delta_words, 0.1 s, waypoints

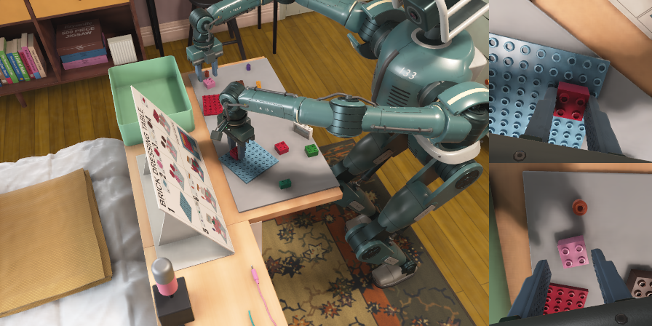R -155 973 1264, 0 100 0, 85 0 52, 46. L -50 991 923, 0 100 -1, -66 1 76, 30. Base. Camera 1028, -2 75 66, 100 3 0

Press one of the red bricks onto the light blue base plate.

R right 0 ccw 1 L down 1 close 30 B500500500
